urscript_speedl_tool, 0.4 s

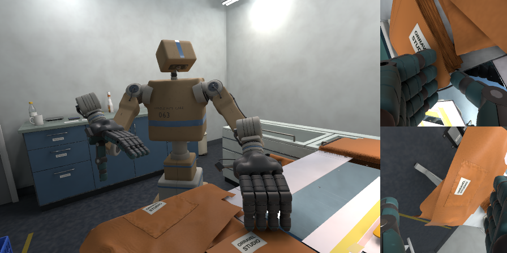R -272 280 706, 47 82 -32, 83 -54 -17, 156, tips 0 -96 181, 43 93 184, 14 93 184, -14 93 184, -43 93 184. L 171 352 455, -4 74 -67, 5 67 74, 22, tips 0 25 180, 43 -22 183, 14 -22 183, -14 -22 183, -43 -22 183. Camera 1202, -1 21 98, 100 5 0

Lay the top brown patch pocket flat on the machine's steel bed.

speedl(in_tool([0.000, 0.000, 0.000, 0.00, 0.00, 0.00]), a=5) # right
rq_move(0) # right
set_thumb([0.000, 0.000, 0.000]) # right
set_index([0.000, 0.000, 0.000]) # right
set_middle([0.000, 0.000, 0.000]) # right
set_ring([0.000, 0.000, 0.000]) # right
set_little([0.000, 0.000, 0.000]) # right
speedl(in_tool([-0.001, 0.001, -0.016, 0.00, 0.00, 0.00]), a=5) # left
rq_move(239) # left
set_thumb([0.000, -0.011, 0.000]) # left
set_index([0.000, 0.012, 0.000]) # left
set_middle([0.000, 0.012, 0.000]) # left
set_ring([0.000, 0.012, 0.000]) # left
set_little([0.000, 0.012, 0.000]) # left
